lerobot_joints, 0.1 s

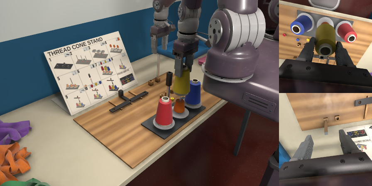R joints -6 55 23 54 0 49 5, 577 -138 199, -1 0 -100, -1 100 0, 68. L joints -31 17 27 124 0 12 31, 291 47 243, -1 0 -100, 0 100 0, 52. Torso joints 861. Base. Camera -178 746 656, 61 -59 -53, -70 -71 0
{"right_j1.pos": -5.7, "right_j2.pos": 54.8, "right_j3.pos": 22.6, "right_j4.pos": 53.9, "right_j5.pos": 0.1, "right_j6.pos": 49.2, "right_j7.pos": 4.9, "right_grip.pos": 73, "left_j1.pos": -31.5, "left_j2.pos": 17.1, "left_j3.pos": 27.3, "left_j4.pos": 124.0, "left_j5.pos": 0.4, "left_j6.pos": 12.1, "left_j7.pos": 31.2, "left_grip.pos": 55, "t1.pos": 860.8, "forward.pos": 0.0, "left.pos": 0.0, "turn_left.pos": 0.0}

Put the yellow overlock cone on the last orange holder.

{"right_j1.pos": -5.7, "right_j2.pos": 54.5, "right_j3.pos": 22.8, "right_j4.pos": 54.1, "right_j5.pos": 0.1, "right_j6.pos": 48.9, "right_j7.pos": 4.9, "right_grip.pos": 73, "left_j1.pos": -31.7, "left_j2.pos": 18.6, "left_j3.pos": 28.4, "left_j4.pos": 123.3, "left_j5.pos": 1.5, "left_j6.pos": 10.2, "left_j7.pos": 30.3, "left_grip.pos": 48, "t1.pos": 860.9, "forward.pos": -0.2, "left.pos": -0.1, "turn_left.pos": 0.0}
